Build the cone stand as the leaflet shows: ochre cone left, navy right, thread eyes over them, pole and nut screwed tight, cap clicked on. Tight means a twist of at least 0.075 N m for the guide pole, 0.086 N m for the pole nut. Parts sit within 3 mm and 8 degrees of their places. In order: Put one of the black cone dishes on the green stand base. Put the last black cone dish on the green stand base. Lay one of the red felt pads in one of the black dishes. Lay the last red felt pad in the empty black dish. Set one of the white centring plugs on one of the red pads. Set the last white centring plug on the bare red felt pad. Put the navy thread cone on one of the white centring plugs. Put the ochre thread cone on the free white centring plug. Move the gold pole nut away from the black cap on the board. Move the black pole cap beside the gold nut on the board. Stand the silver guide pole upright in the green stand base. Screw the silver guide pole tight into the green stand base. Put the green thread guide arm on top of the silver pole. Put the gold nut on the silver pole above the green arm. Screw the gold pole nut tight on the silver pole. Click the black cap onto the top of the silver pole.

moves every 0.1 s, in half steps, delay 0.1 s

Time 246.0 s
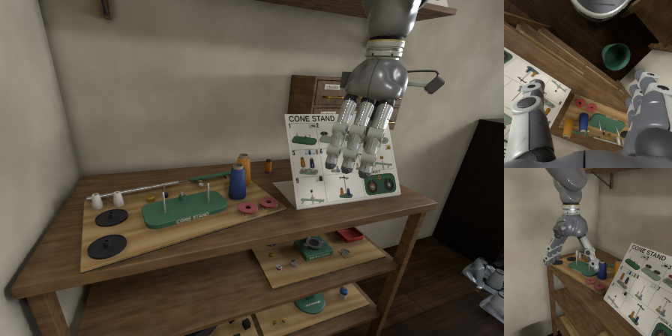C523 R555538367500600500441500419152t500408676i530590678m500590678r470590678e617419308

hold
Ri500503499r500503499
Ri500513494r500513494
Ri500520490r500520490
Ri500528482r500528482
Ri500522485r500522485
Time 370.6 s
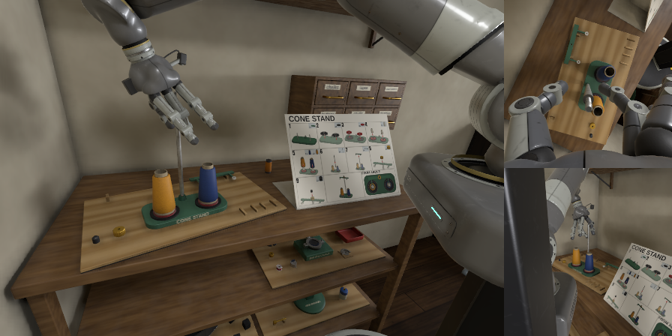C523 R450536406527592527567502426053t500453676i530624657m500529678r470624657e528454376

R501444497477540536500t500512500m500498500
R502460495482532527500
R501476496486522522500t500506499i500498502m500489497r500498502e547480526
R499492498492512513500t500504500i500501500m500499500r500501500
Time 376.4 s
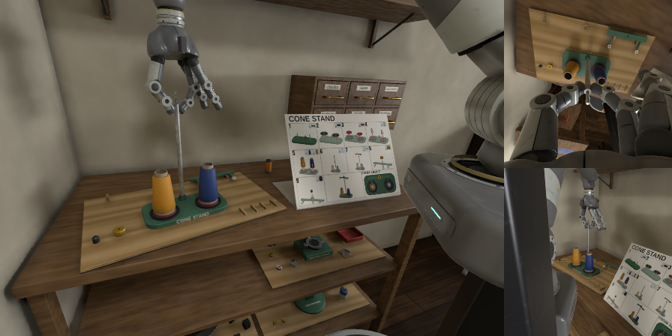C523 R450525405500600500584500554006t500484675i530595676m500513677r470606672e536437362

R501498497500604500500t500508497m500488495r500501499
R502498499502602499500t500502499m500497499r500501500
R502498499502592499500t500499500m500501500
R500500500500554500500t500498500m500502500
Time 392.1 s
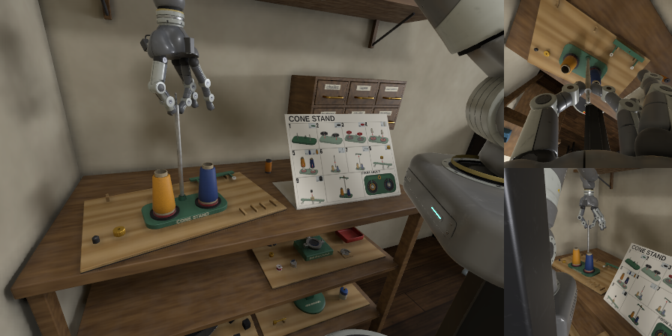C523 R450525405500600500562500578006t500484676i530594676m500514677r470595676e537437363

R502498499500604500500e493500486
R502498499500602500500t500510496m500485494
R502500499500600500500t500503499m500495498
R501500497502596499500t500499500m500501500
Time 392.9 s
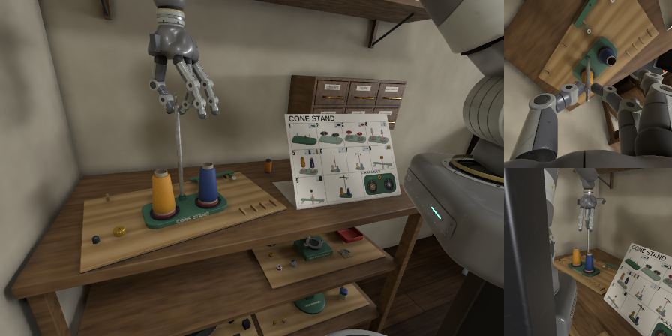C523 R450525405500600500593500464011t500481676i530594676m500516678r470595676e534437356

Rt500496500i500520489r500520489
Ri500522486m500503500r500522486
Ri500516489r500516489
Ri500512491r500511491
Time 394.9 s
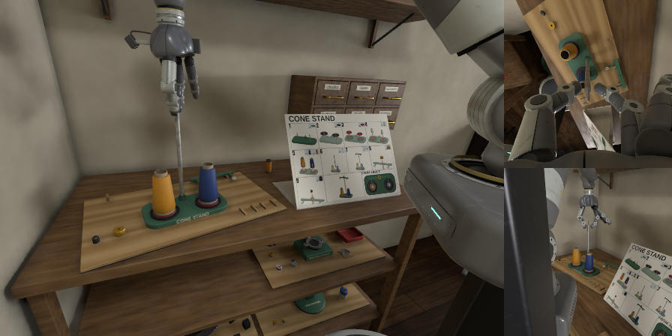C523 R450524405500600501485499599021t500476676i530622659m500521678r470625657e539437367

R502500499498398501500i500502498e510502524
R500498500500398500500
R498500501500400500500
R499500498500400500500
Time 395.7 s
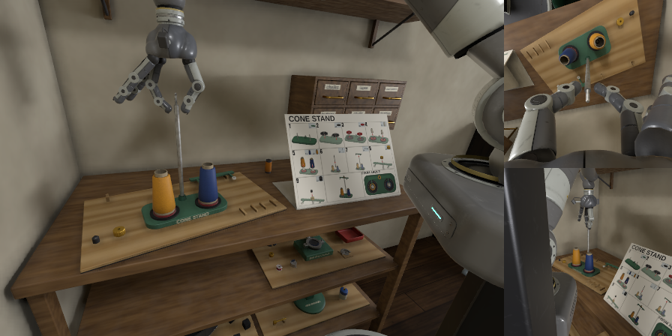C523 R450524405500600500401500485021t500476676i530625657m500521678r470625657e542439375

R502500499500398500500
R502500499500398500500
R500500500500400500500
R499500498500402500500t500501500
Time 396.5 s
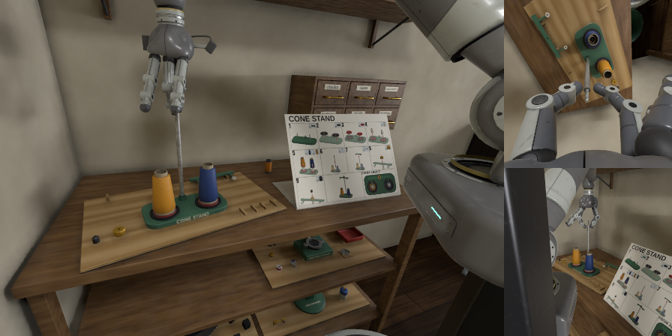C523 R450524405500600500513500401016t500479676i530625657m500519678r470625657e545441382

Rt500505500m500496500
Rt500500499
Rm500496500
Rt500504499i500499501m500497499
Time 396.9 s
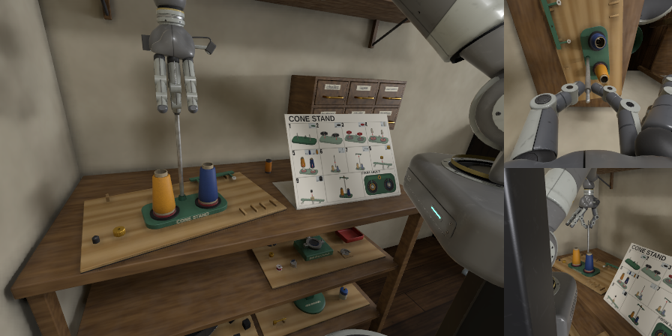C523 R450524405500600500530500405009t500483676i530625657m500515678r470625657e545441383

Rt500510497i500495505m500490496r500497503
Rt500515495i500493506m500484492r500493506
Rt500515494i500493506m500482491r500492506
Ri500492506m500481491r500492506
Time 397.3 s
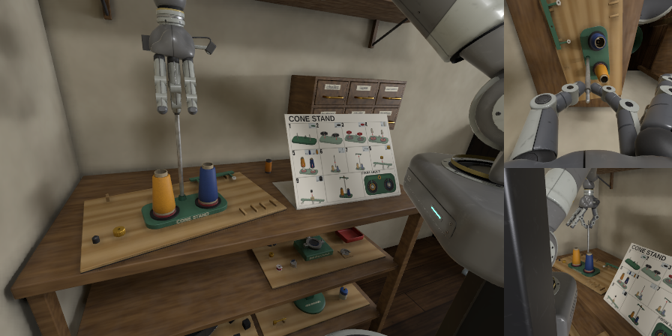C523 R450525405500600500530500405006t500484676i530620661m500514677r470621661e545441383

Ri500492506m500482492r500492506
Ri500492506r500492505
Ri500492505r500492505
R499498498500518500500i500492505r500492505e501502502
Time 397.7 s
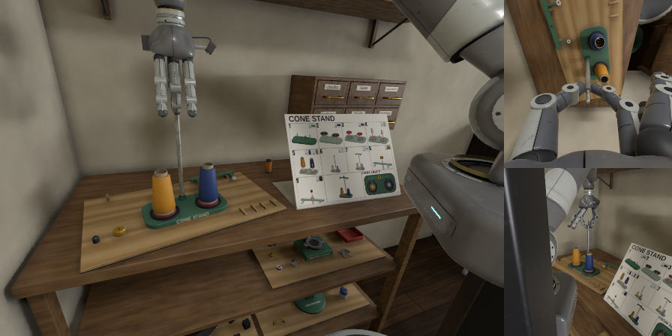C523 R450525405500600500530500405006t500484676i530611668m500513677r470610668e545441383

R499500498500558500500r500492505
R499500498500588500500i500493504r500492505
R499498498500596500500r500492504
R499500498500598500500
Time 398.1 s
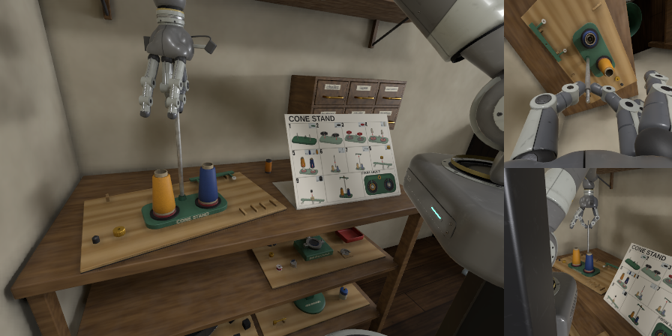C523 R450525405500600500482500402006t500484676i530603673m500513677r470601673e545441381

R499500498500598500500i500497501r500496502
R499498498500598500500i500497501r500496501
R497498499500600500500e494496489
R498500501500602500500i500496501
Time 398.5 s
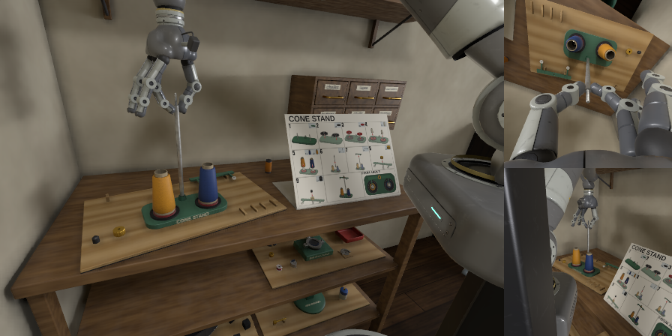C523 R450525405500600500419500441006t500484676i530598675m500513677r470595676e543439377

R500500500500602500500
R500498500500600500500
R500500500500602500500
R500500500500602500500
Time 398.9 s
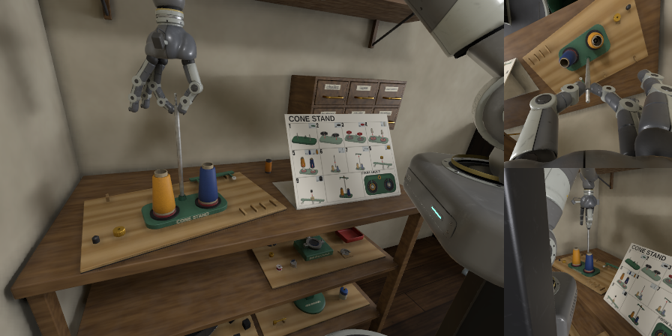C523 R450525405500600500401500515006t500484676i530595676m500513677r470594676e542439374

R500498500500602500500
R500498500500602500500
R500500500500602500500
R501500502500602500500e495498487
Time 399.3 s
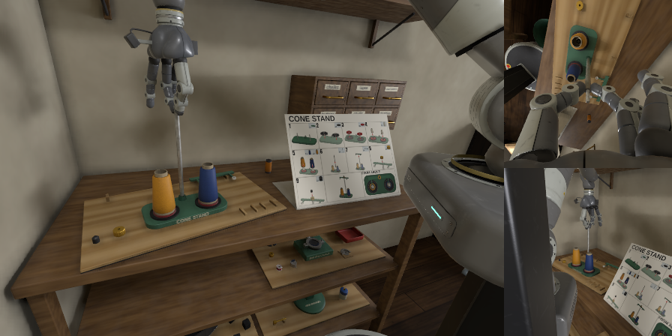C523 R450525405500600500441500581006t500484676i530595676m500513677r470594676e540438370

R501498502502602499500
R501500502500602500500
R500500500500602500500
R502498499500602500500
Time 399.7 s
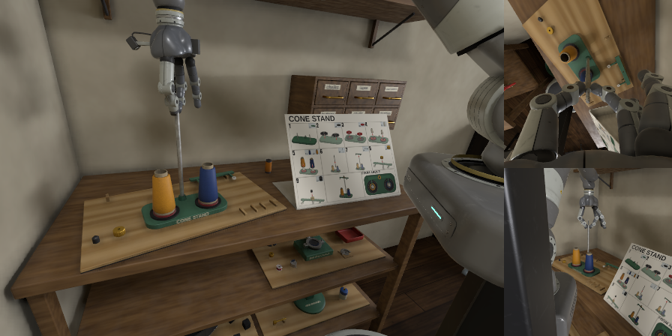C523 R450525405500600500516500599006t500484676i530595676m500513677r470594676e538437366

R502500499502602499500
R502500499502602499500e495500485
R502500499500602500500
R502498499500602500500
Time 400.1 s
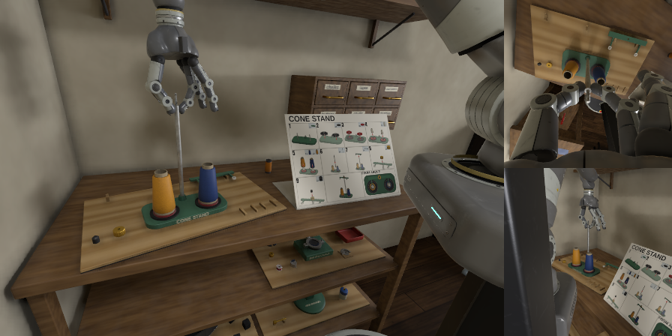C523 R450525405500600500581500558006t500484676i530595676m500513677r470594676e537437362

R502500499500602500500t500511496m500485494
R502500499500602500500t500504499m500494498
R501500497500600500500t500499500m500501500
R501500497500566500500t500498500m500502500
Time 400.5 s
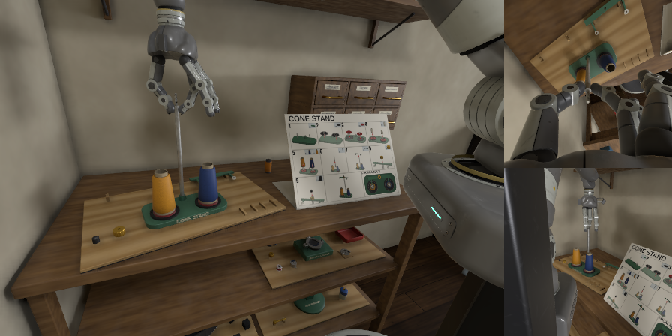C523 R450525405500600499599500483007t500483676i530595676m500514678r470594676e535437358

R502500499502524499500t500497500m500503500
R500500500t500496500m500504500
R500500500500500500500t500495499i500513494m500505500r500513494
Ri500517491r500520489
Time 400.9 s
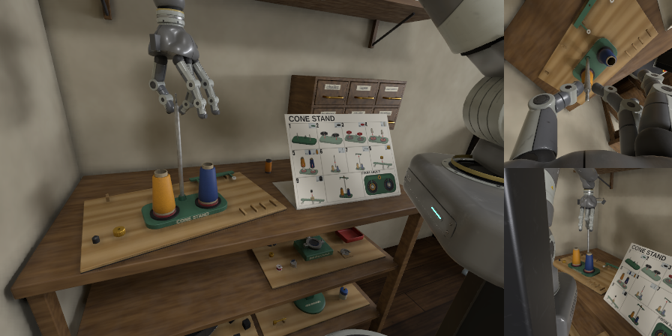C523 R450525405500600500593500464014t500480676i530595676m500517678r470594676e534438356

Rt500497500i500521488m500503501
Ri500518488m500502500r500518488
Ri500513490r500513490
Ri500508493m500501500r500510493
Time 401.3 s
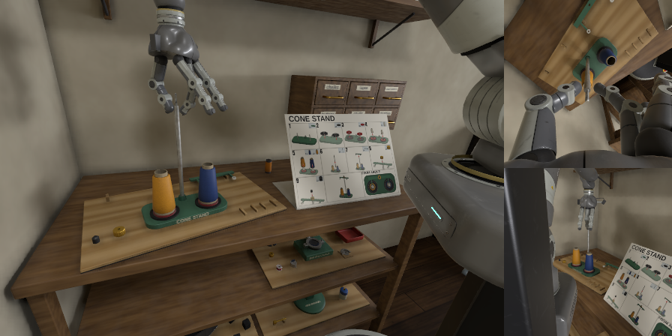C523 R450525405500600500593500463021t500476676i530619662m500521678r470617663e534438356

Rr500505496
R500500500500496500500i500505496
R500500500500464500500
R501498502500424500500
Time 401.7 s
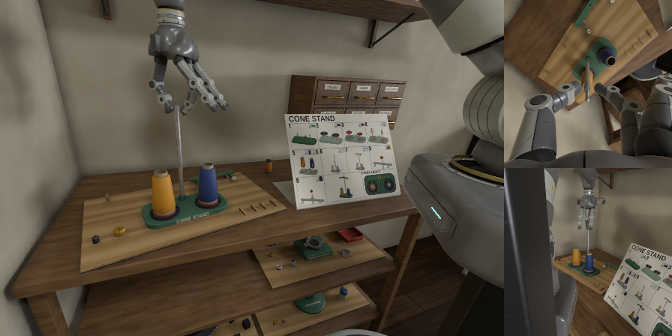C523 R450525405500600500595500468022t500476676i530621661m500522678r470625657e534438356

R501498502500402500500
R500498500500398500500e511498526
R500500500500398500500
R501500502500398500500i500502498
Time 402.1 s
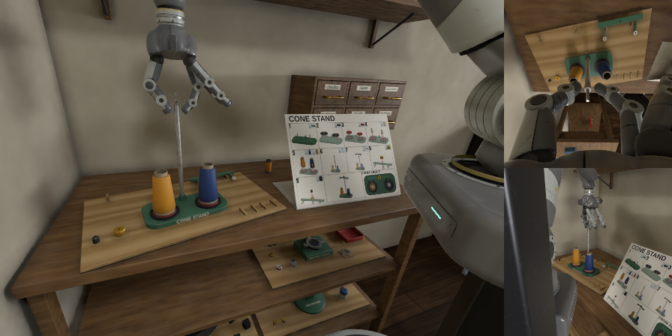C523 R450525405500600500592500540022t500476676i530623659m500522678r470625657e536437360

R500500500500398500500
R498498501500398500500
R498498501498398501500
R500500500498398501500i500503497
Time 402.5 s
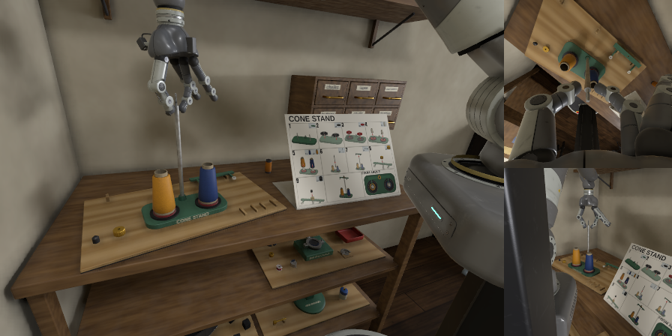C523 R450524405500600500536500593022t500476676i530623659m500522678r470625657e538437364

R500500500500398500500
R500500500500398500500
R500500500500398500500e509504525
R500500500500398500500
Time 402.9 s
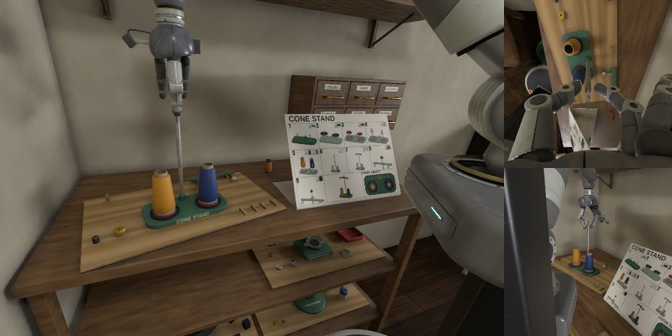C523 R450525405500600500459500591022t500476676i530622659m500522678r470625657e540437368

R500500500500398500500
R499500498500398500500
R500500500500400500500
R500500500500400500500
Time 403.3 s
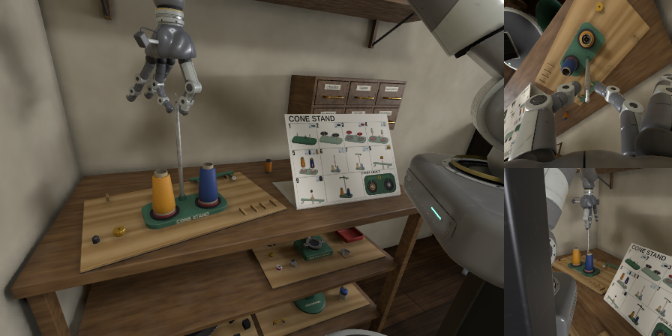C523 R450525405500600500406500535022t500476676i530622659m500522678r470625657e541438372

R500500500500398500500
R499500498500398500500
R500500500502398499500
R500500500502398499500e507508521
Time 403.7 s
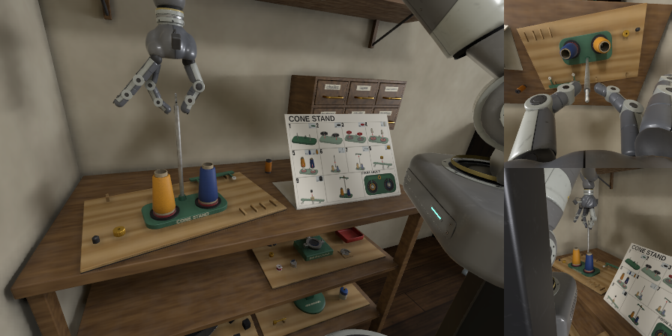C523 R450525405500600500409500458022t500476676i530622659m500522678r470625657e543439376

R502500499500398500500
R503500501499400498500
R502500499499402498500
R499500498500402500500t500505500i500502498m500495500
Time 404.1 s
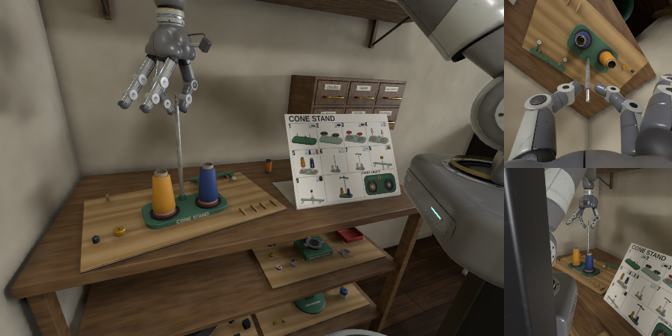C523 R450524405500600500465500406022t500476676i530622659m500522678r470625657e544440380

R500500500500402500500
R501500502500420500500t500505500m500495500
R500500500500458500500t500505500i500503497m500495500
Rt500505500m500495500
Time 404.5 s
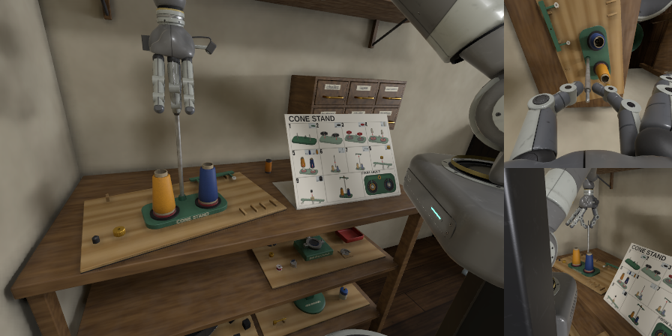C523 R450525405500600500529500404013t500481676i530621660m500517678r470625657e545442383

R500500500500500500500t500502500m500495500
R500500500t500500499m500498500
Rt500507497i500502498m500490496r500499501
Rt500516493i500499501m500478489r500495504
Rt500523489i500495504m500468482r500492507
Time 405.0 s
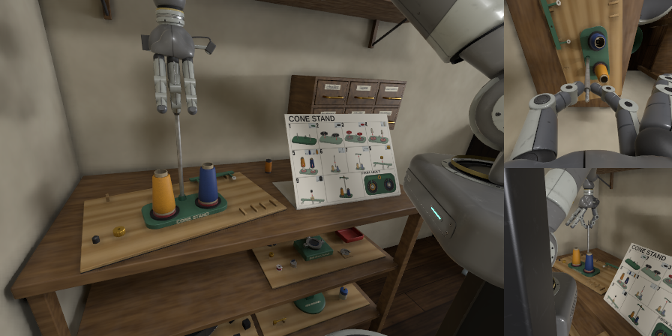C523 R450525405500600500530500405008t500482676i530620661m500513678r470624658e545442383

Ri500493505r500492507
Ri500492506r500492506
Rt500521490i500492506r500492506
Ri500492505r500492505
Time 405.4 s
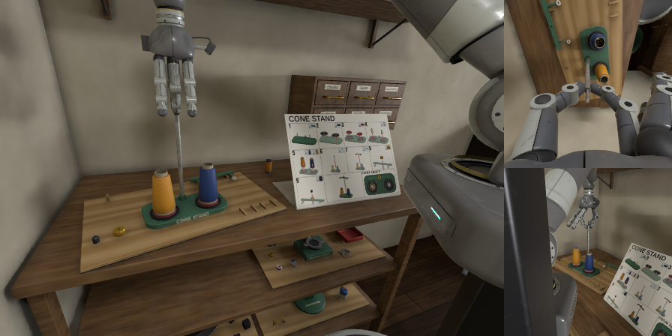C523 R450525405500600500530500405005t500484675i530613667m500512677r470614666e545442383

Ri500494504r500492505
Ri500498501r500493504
Ri500496502r500493504
R502496499r500493504
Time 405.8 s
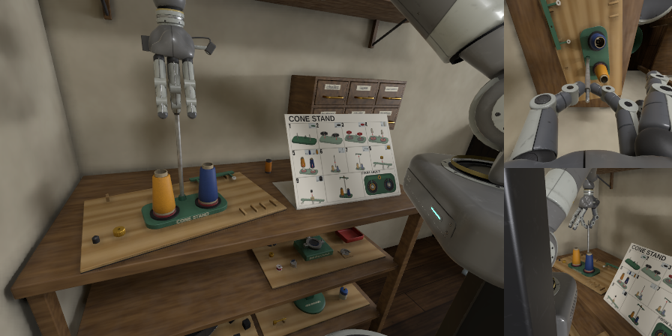C523 R450525405500600500530500405005t500484675i530606671m500512677r470605671e545442383

hold
Ri500496502r500496502
hold
Ri500496502r500498501
R500496500500502500500i500496502r500498501
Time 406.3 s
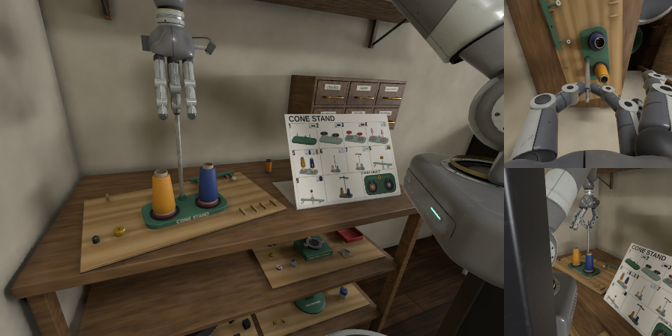C523 R450525405500600500530500405005t500484675i530601674m500512677r470599675e545442383

R500496500500534500500
R499496498500574500500e497494492
R499496498500592500500
R500496500500598500500
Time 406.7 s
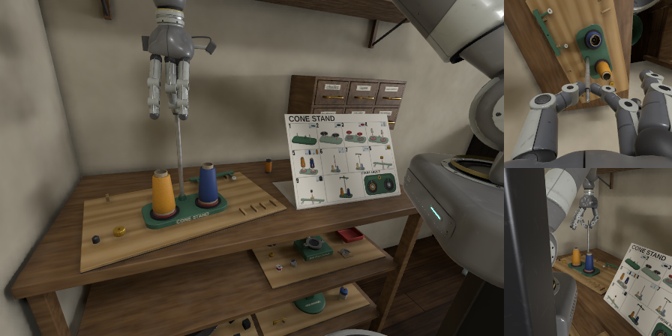C523 R450525405500600500503500400005t500484675i530597676m500512677r470597676e545441382

R499496498502598499500
R499496498502598499500
R500496500500598500500
R500496500501600502500
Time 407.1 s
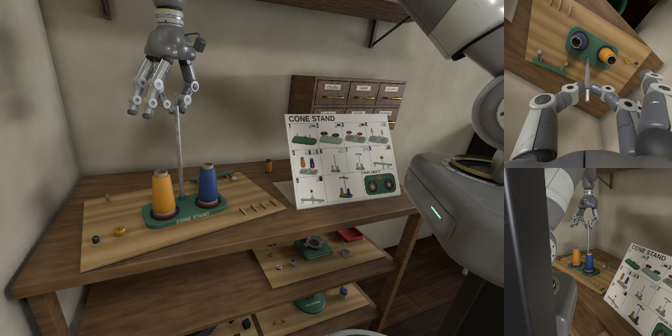C523 R450525405500600500434500425005t500484675i530597676m500512677r470597676e543440378

R500496500500602500500e498496488
R502496499500602500500
R500496500500602500500
R500496500500602500500
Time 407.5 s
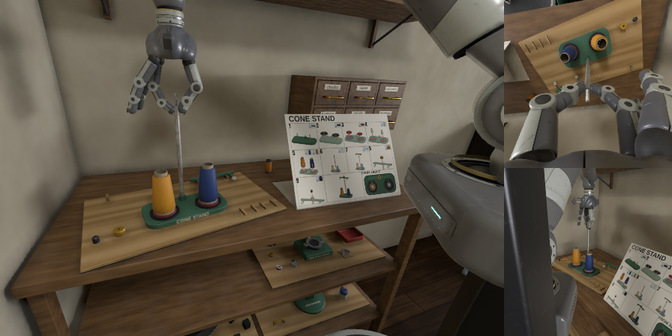C523 R450525405500600500400500494005t500484675i530597676m500512677r470597676e542439375

R500496500500602500500
R502496499500602500500
R502496499502602499500
R500496500500602500500
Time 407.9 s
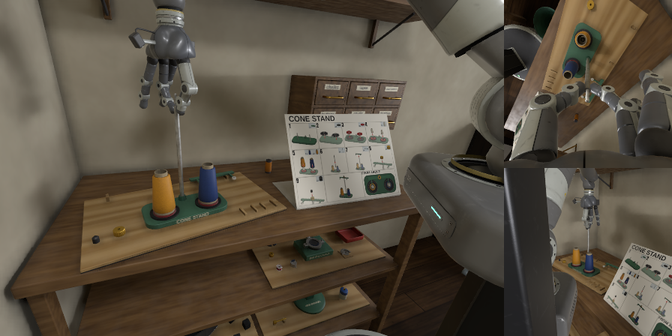C523 R450525405500600500425500566005t500484675i530597676m500512677r470597676e541438371

R500496500500602500500e496500489
R502496499500602500500
R502496499500602500500
R502496499500602500500
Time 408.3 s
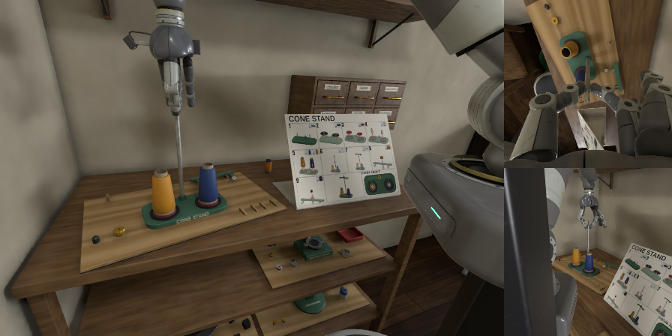C523 R450525405500600500494500600005t500484675i530597676m500512677r470597676e539437367

R502496499500602500500
R502496499500602500500
R502496499500602500500
R502496499500604500500
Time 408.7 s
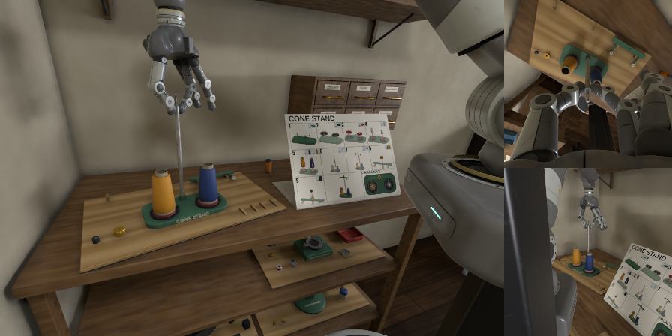C523 R450525405500600500566500575005t500484675i530597676m500513677r470597676e537437363

R501498497500604500500
R500498500500602500500e493500486
R499498503502602499500
R500498506502590499500
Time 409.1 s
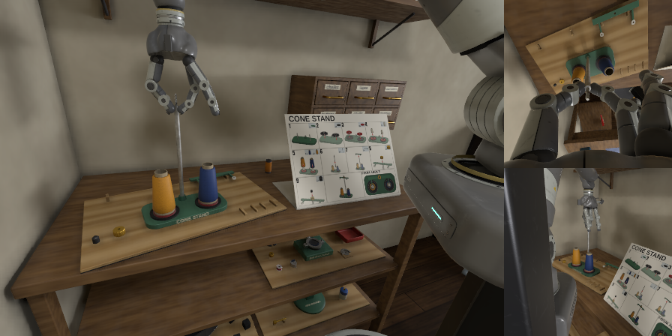C523 R450525404500600499600500505004t500485675i530597676m500512677r470597676e535437359

R503498508502552499500
hold
hold
hold
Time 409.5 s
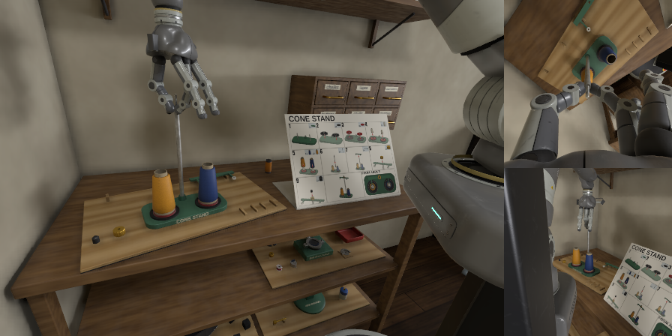C523 R449525404500600500593500463002t500485675i530597676m500510676r470597676e534438356

R505496509t500518492i500499500m500475487r500499500
Rt500508497m500488495
Rt500499500i500501500m500501500r500501500
Rt500498500i500501500m500502500r500501500
R505496509t500497500m500503500
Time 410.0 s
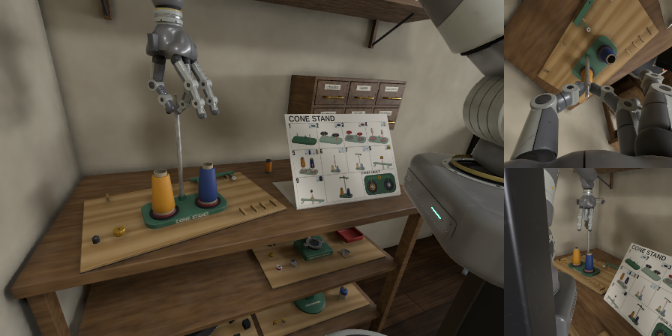C523 R449525404500600500593500464005t500483676i530597676m500511677r470597676e534438356

R505498509500500500500t500497499m500503499
R504500505t500491500i500510494m500510500r500510494
Rt500483499i500515491m500519500r500515491
Rt500484500i500516490m500515501r500516490
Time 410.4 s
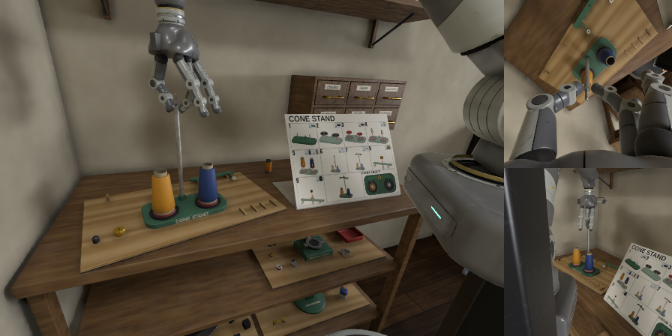C523 R450524405500600500593500463017t500477676i530601674m500518677r470601674e534437356

Rt500492500i500516489m500509501r500516489
Ri500513490r500513490
Ri500510492r500510492
Ri500506495r500506495
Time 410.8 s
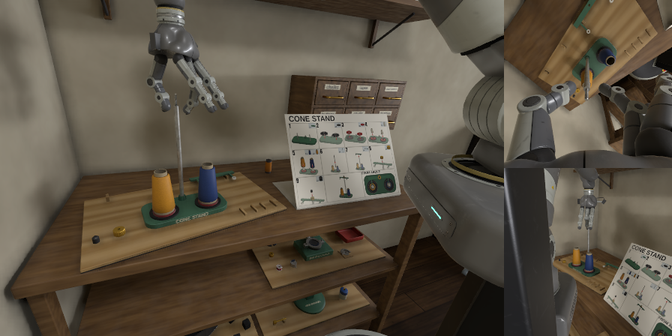C523 R450524405500600500593500463041t500466675i530620661m500530678r470620661e534437356

hold
hold
R500502500
hold
hold
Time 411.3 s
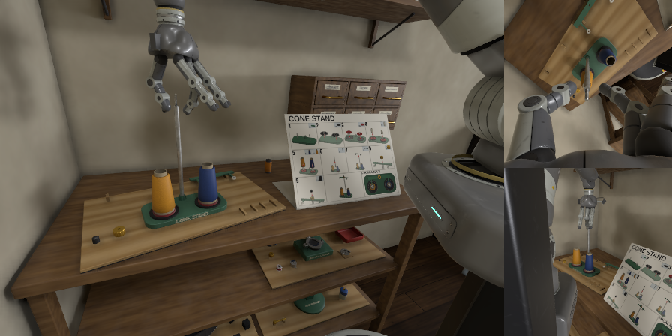C523 R450525405500600500593500464040t500467676i530624657m500530678r470625657e534437356

hold
R500498500506478498500t500491500m500509500
R498500501511456494500t500483500m500518500
R497512499515436495500t500475500m500525500
R498526501520420495500t500472500m500528500
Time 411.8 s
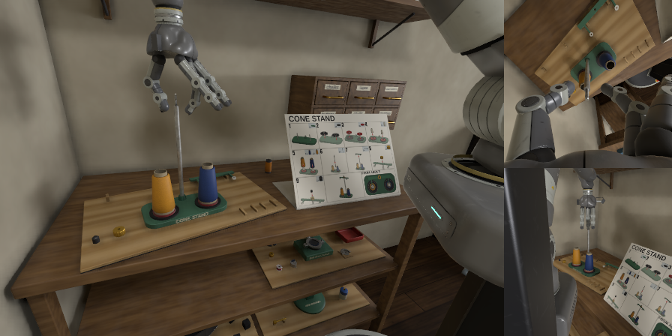C523 R450524405502600504598499479053t500461676i530624657m500537678r470624657e534437356

R501532502522414497500t500472500m500528500
R501534502523414500500t500472500m500528500
R505534502521412505500t500477500m500522499e545466501
R510530505518412509500
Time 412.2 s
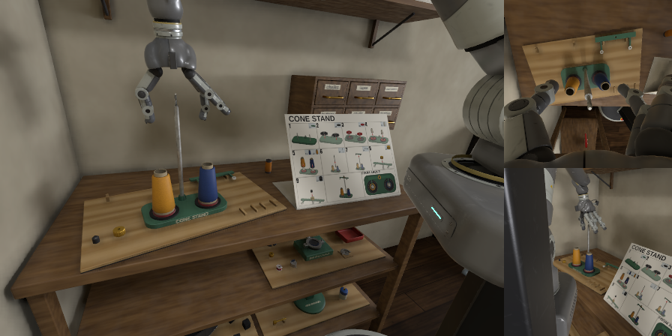C523 R450531406496598520591495542118t500430676i530624657m500571679r470624657e537434353

R519526512509416507500t500492500
R527522516501422504500t500495500m500502500
R533516522496428499500t500496499
R540510524491434493500t500498499
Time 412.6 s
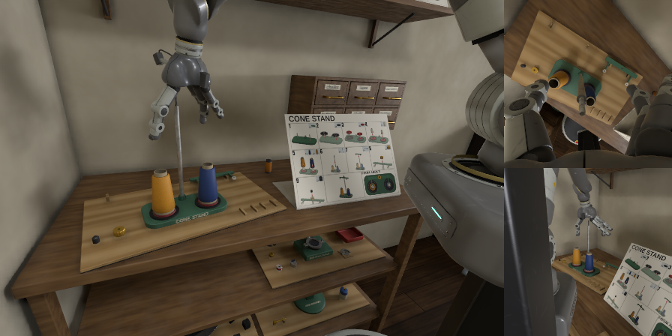C523 R453538408479596519547493588146t500415676i530624657m500584678r470624657e548428358

R543506525490438489500
R549506530490438482500
R556506533491434475500
R563506535495430472500
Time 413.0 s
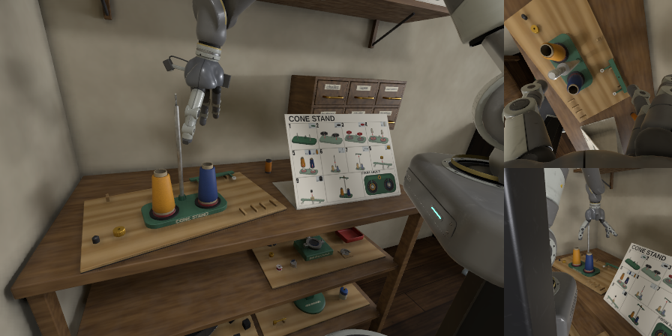C523 R462539413482598504498496600148t500413676i530624657m500585678r470624657e554429369

R566506536498424469500
R568504536503420467500e495518527
R569506535510418467500
R562508533515418471500
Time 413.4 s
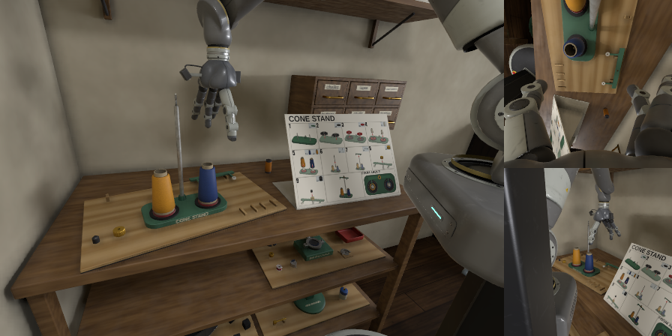C523 R477541421504600499443503582148t500413675i530624657m500585678r470624657e553433377

R549512530517416477500
R530520525518412485500
R508528523519410493500
R482540521516412503500
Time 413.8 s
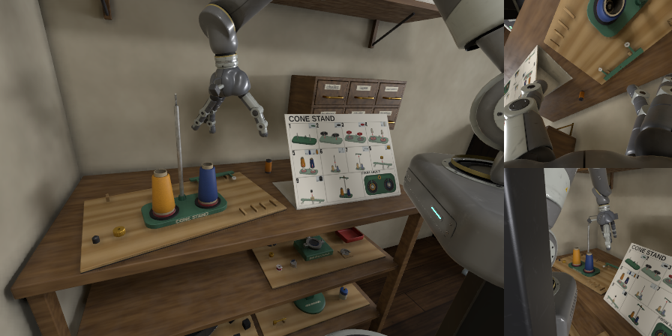C523 R488544428514597518405508531148t500413675i530624657m500585678r470624657e555430375

R456554520508414510500e512508528
R448564520503426509500e503524545
R456566520501448508500
R469562515498468507500
